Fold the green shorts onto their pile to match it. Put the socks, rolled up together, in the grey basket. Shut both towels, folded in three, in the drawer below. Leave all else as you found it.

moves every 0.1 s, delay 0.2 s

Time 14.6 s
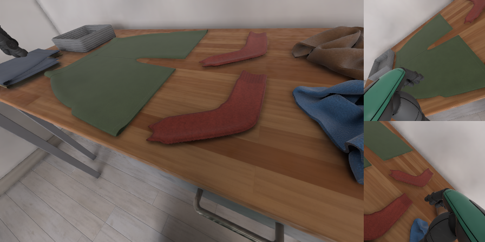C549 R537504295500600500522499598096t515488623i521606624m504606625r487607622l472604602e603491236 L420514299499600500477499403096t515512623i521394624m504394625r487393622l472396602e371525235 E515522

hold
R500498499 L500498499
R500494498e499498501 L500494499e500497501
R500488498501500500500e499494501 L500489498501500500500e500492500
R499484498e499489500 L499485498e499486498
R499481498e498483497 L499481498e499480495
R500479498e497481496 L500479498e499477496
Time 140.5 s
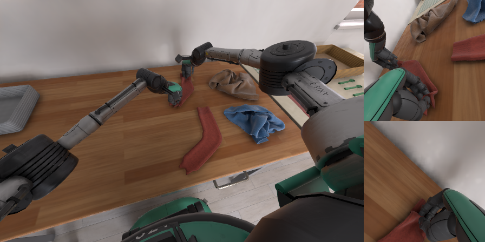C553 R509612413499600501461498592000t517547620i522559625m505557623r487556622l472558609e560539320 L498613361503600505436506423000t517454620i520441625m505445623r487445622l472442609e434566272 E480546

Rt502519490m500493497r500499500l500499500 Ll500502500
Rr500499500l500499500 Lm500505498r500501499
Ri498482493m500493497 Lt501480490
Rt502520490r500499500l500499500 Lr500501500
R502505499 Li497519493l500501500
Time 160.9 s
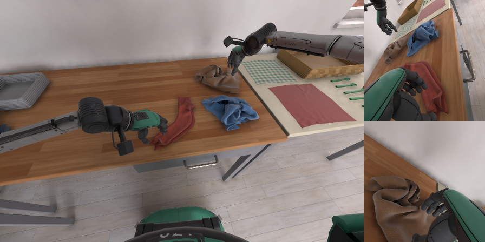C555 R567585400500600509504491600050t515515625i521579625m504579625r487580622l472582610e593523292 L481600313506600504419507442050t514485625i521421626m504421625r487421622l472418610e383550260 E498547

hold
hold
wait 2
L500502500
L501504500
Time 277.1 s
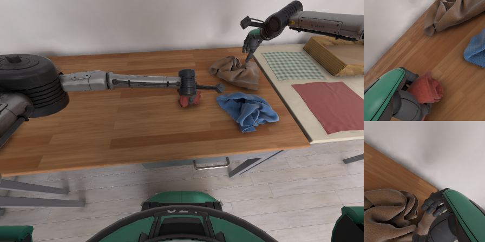C557 R572584399500600509506491599050t515515625i521579625m504579625r487580622l472582610e595522290 L510612349500600501490501401014t516461622i521433625m504432625r487435621l472434609e428543299 E500549

Li500507499
Lr500501500
Lt500495499
Lm500502500r500501500
Lt500494498l500501500
Lt500493498i500507498m500503499r500502500
L500499500500500500500
L500498499l500501500
L499495499499500500500
L499491499
L499486500
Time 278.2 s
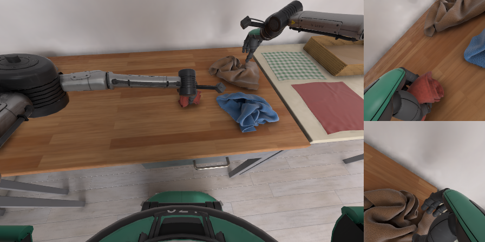C557 R572584399500600509506491599050t515515625i521579625m504579625r487580622l472582610e595522290 L510612349500600501490501401013t516461622i521434625m504433624r487437622l472435609e427542299 E500549

L499484500
L499483501
L499482501
L499483500
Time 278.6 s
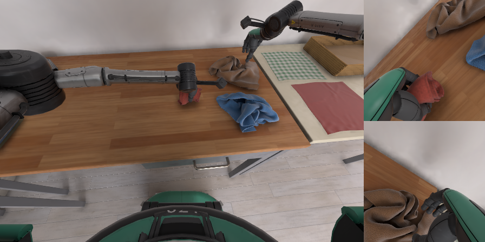C557 R572584399500600509506491599050t515515625i521579625m504579625r487580622l472582610e595522290 L510606349500600500490500401013t516461622i521435625m504433624r487437622l472436609e426540299 E500549

L500485500
L500488500
L499492500499500501500e500492501
L499495500
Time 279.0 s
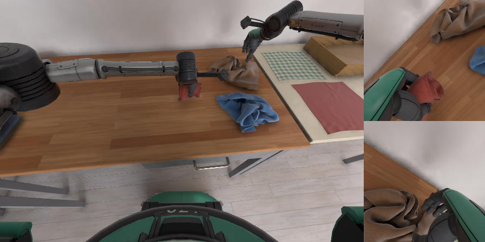C557 R572584399500600509506491599050t515515625i521579625m504579625r487580622l472582610e595522290 L509599349500600500490500401013t516461622i521435625m504433624r487437622l472436609e425537299 E500549

L500497500500500500500
L500499500
hold
hold
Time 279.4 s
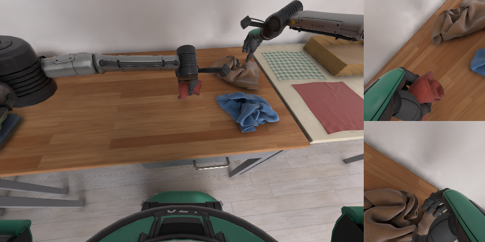C557 R572584399500600509506491599050t515515625i521579625m504579625r487580622l472582610e595522290 L509597349500600499490499401013t516461622i521435625m504433624r487437622l472436609e425535299 E500549

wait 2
L494497501
L487494502
L479490503501499500500
L472488503
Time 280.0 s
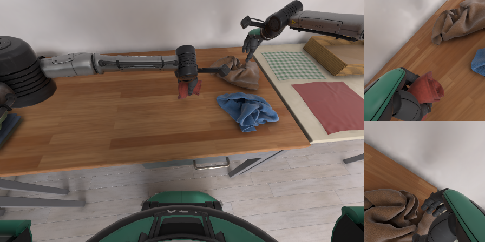C557 R572584399500600509506491599050t515515625i521579625m504579625r487580622l472582610e595522290 L507597350500600500490500401013t516461622i521435625m504433624r487437622l472436609e423535298 E500549

L465486505501498500500
L460485506501498500500e468490486
L459485506501498500500e468489484
L459486506e470492483
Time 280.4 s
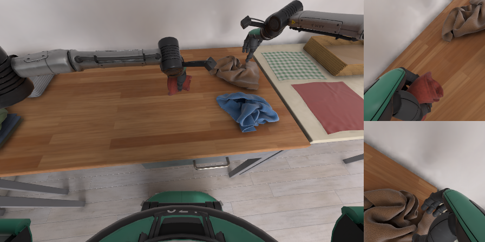C557 R572584399500600509506491599050t515515625i521579625m504579625r487580622l472582610e595522290 L497592351500600501492501400013t516461622i521435625m504433624r487437622l472436609e415534295 E500549

L458489506501498500500e472495482
L458492507e472496480
L458494506501498500500e475498480
L458496506e476499479
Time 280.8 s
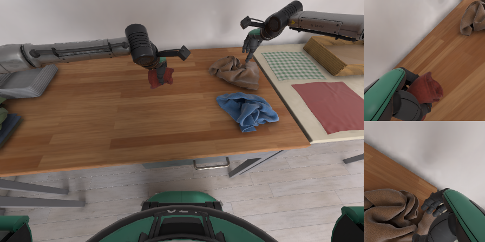C557 R572584399500600509506491599050t515515625i521579625m504579625r487580622l472582610e595522290 L479587354500600503494503400013t516461622i521435625m504433624r487437622l472436609e402530288 E500549

L457497506500498500500e478499479
L457497507e481498480
L457498507500498500500
L457498507500498500500
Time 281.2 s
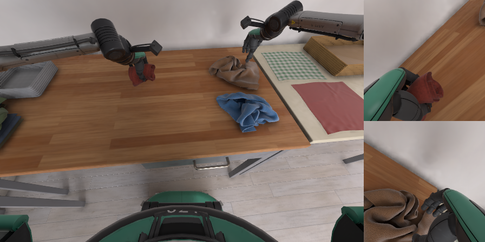C557 R572584399500600509506491599050t515515625i521579625m504579625r487580622l472582610e595522290 L459585357500600503497503400012t516461622i521435625m504433624r487437622l472436609e389529277 E500549

L457498506500498500500
L457498506500498500500
L458498506500498500500
L457498507500498500500
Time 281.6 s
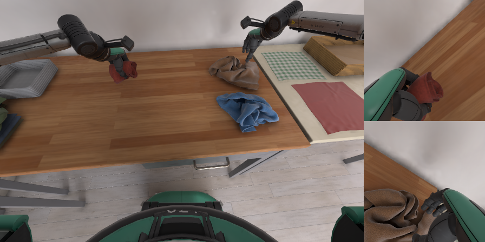C557 R572584399500600509506491599050t515515625i521579625m504579625r487580622l472582610e595522290 L440584361500600504500504400012t516461622i521435625m504433624r487437622l472436609e383530269 E500549

L457498507500498500500e493497488
L457498507500498500500
L457498507500498500500
L457499506500498500500
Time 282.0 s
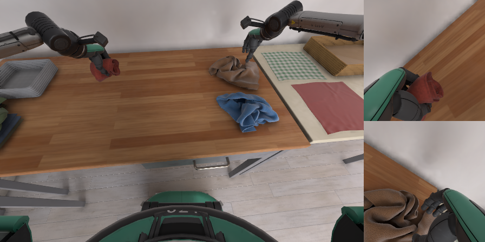C557 R572584399500600509506491599050t515515625i521579625m504579625r487580622l472582610e595522290 L422584364500600503503503400012t516461622i521435625m504433624r487437622l472436609e380529263 E500549

L456499506501498501500
L456499506501498501500r500501500
L456499507500498500500
L457499507500498500500
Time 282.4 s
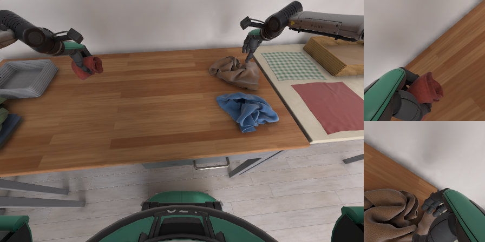C557 R572584399500600509506491599050t515515625i521579625m504579625r487580622l472582610e595522290 L403584367499600504505504400012t515461622i521435625m504433624r487437622l472436609e378530260 E500549

L461499506500498500500
L466499505500498500500e501497502
L475499504
L482499503501499501500
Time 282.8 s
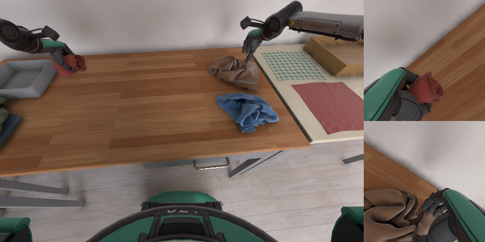C557 R572584399500600509506491599050t515515625i521579625m504579625r487580622l472582610e595522290 L386583370500600503508503400012t515461622i521435625m504433624r487437622l472436609e378530260 E500549

L491500501
hold
hold
hold
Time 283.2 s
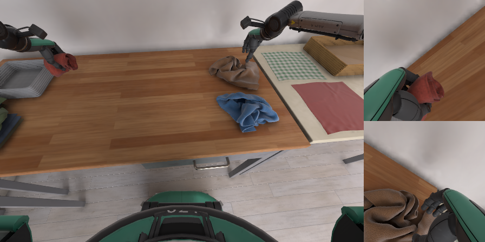C557 R572584399500600509506491599050t515515625i521579625m504579625r487580622l472582610e595522290 L379583371499600504509504401012t515461622i521435625m504433624r487437622l472436609e379529261 E500549

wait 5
B500501500
B500503500
L500499499 B501504500
L499499499500500499500 B501505500
B501506500
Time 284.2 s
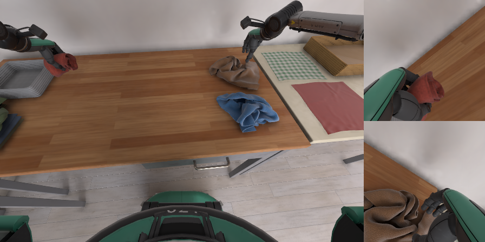C557 R572584399500600509506491599050t515515625i521579625m504579625r487580622l472582610e595522290 L379583371499600504509504401012t515461622i521435625m504433624r487437622l472436609e378529261 E500549

B501507500
B501508500
L500500500 B501509500
L500500500 B501510500
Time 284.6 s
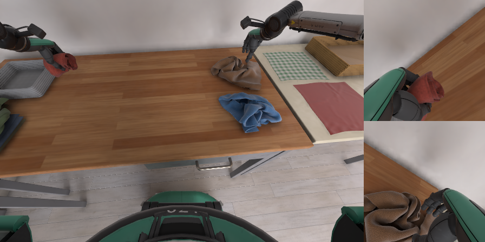C557 R572584399500600509506491599050t515515625i521579625m504579625r487580622l472582610e595522290 L379583371500600504509504401012t515461622i521435625m504433624r487437622l472436609e378529260 E500549

B502510500
B502511500
B501511500
B501510500
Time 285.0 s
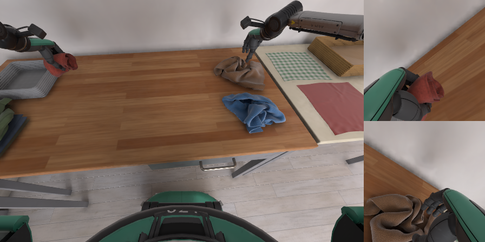C557 R572584399500600509506491599050t515515625i521579625m504579625r487580622l472582610e595522290 L379583371500600504509504401012t515461622i521435625m504433624r487437622l472436609e379529261 E500549

B502510500
B502510500
B501509500
B501508500
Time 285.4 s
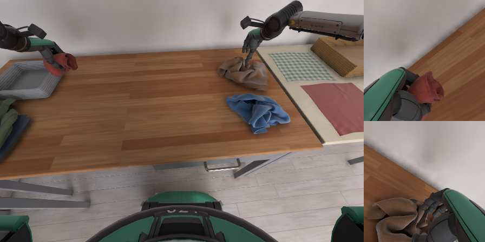C557 R572584399500600509506491599050t515515625i521579625m504579625r487580622l472582610e595522290 L379583371500600504509504401012t515461622i521435625m504433624r487437622l472436609e378530261 E500549

B501508500
B501507500
B501506500
B501505500
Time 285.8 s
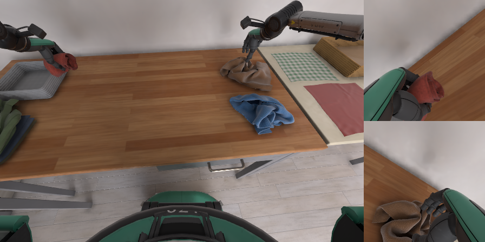C557 R572584399500600509506491599050t515515625i521579625m504579625r487580622l472582610e595522290 L379583371500600504509504401012t515461622i521435625m504433624r487437622l472436609e378529261 E500549

hold
B500502500
hold
hold
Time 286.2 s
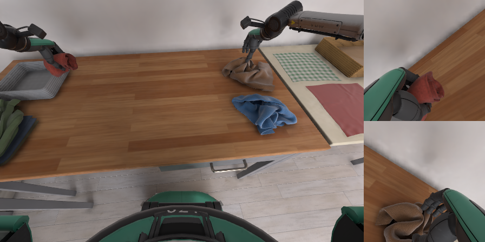C557 R572584399500600509506491599050t515515625i521579625m504579625r487580622l472582610e595522290 L379583371500600504509504401012t515461622i521435625m504433624r487437622l472436609e379529260 E500549

B500502500
B500504500
B501505500
B501506500
